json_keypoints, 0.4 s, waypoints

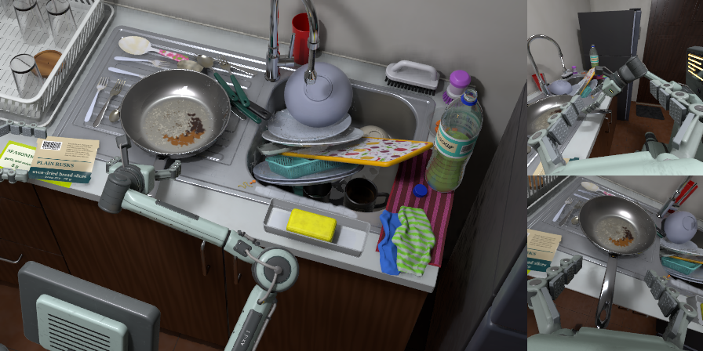R 594 67 127, 76 8 -64, 14 -99 5, 111. L 445 227 288, 20 -98 -8, -95 -21 22, 116. Camera -296 -455 1549, 54 16 -83, 29 -96 1
{"right": {"points": [503.0, 57.2, 204.2, 584.9, 131.3, 123.6, 603.8, 2.0, 130.2]}, "left": {"points": [421.8, 344.4, 298.0, 380.7, 212.9, 303.2, 510.2, 241.4, 273.3]}}

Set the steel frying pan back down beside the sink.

{"right": {"points": [500.0, 56.9, 216.7, 581.3, 133.6, 135.9, 600.7, -0.9, 142.2]}, "left": {"points": [421.8, 344.6, 297.9, 380.7, 213.0, 303.2, 510.2, 241.7, 273.2]}}
